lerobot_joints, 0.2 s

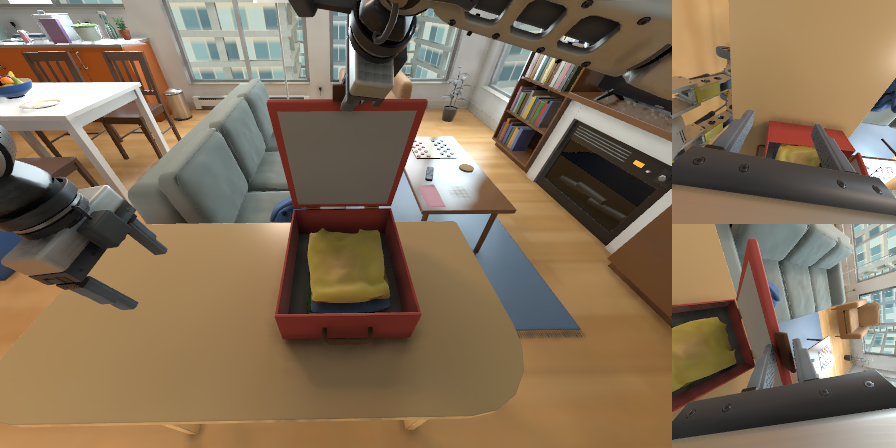R joints 107 24 -83 96 -112 76 -20, 556 -19 414, 70 21 -68, 70 0 72, 25. L joints 77 83 -70 129 97 -86 -43, 335 287 232, 9 -17 -98, 100 1 9, 80. Torso joints 431. Base. Head 0 43. Camera 123 0 529, 73 0 -68, 0 -100 0
{"right_j1.pos": 107.0, "right_j2.pos": 24.4, "right_j3.pos": -82.5, "right_j4.pos": 95.8, "right_j5.pos": -112.4, "right_j6.pos": 76.5, "right_j7.pos": -20.4, "right_grip.pos": 23, "left_j1.pos": 77.3, "left_j2.pos": 83.2, "left_j3.pos": -69.5, "left_j4.pos": 129.4, "left_j5.pos": 97.0, "left_j6.pos": -86.2, "left_j7.pos": -43.5, "left_grip.pos": 73, "t1.pos": 431.0, "forward.pos": 0.0, "left.pos": 0.0, "turn_left.pos": 0.0, "pan.pos": 0.1, "tilt.pos": 43.0}

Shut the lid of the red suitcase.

{"right_j1.pos": 107.2, "right_j2.pos": 24.6, "right_j3.pos": -82.7, "right_j4.pos": 97.6, "right_j5.pos": -113.0, "right_j6.pos": 77.4, "right_j7.pos": -18.6, "right_grip.pos": 23, "left_j1.pos": 77.3, "left_j2.pos": 83.2, "left_j3.pos": -69.5, "left_j4.pos": 129.4, "left_j5.pos": 97.0, "left_j6.pos": -86.2, "left_j7.pos": -43.5, "left_grip.pos": 73, "t1.pos": 431.0, "forward.pos": 0.0, "left.pos": 0.0, "turn_left.pos": 0.0, "pan.pos": 0.1, "tilt.pos": 43.1}
